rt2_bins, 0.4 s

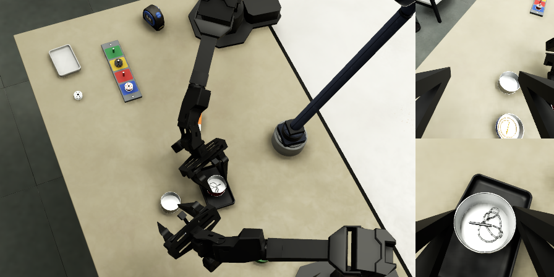R 257 88 837, -27 63 -72, 88 46 8, 54. L 423 197 982, 35 -70 -62, -89 -45 1, 66. Camera 612 678 2445, -21 -40 -89, -95 29 9

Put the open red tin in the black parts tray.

0 128 130 122 130 130 127 66 128 128 128 128 128 128 1
